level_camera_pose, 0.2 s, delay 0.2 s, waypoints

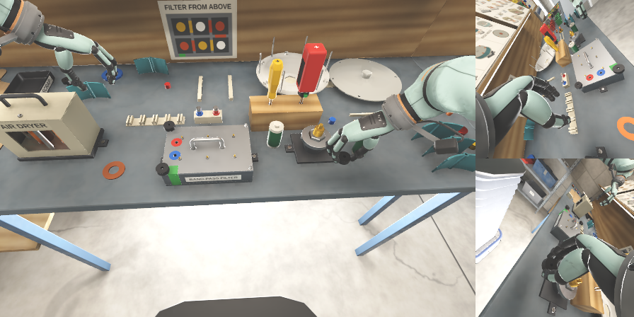R 228 397 296, 1 100 1, -99 0 10, 21, tips 13 21 104, 21 54 105, 5 55 105. L -285 294 406, 0 100 -1, -87 -1 -49, 40, tips 13 -13 105, 20 -66 105, 5 -66 105. Base. Head -3 46. Camera 1348, 1 81 59, 100 -1 0
R557599324501600501401500510021t500500500i500500500m500500500 L429574351500600499413499451040t500500500i500500500m500500500 B500500500 E500500

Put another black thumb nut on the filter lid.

R546596325500600500400500497007t501511497i499494498m500496498 L429574351500600499413499451041i501500500m499499500
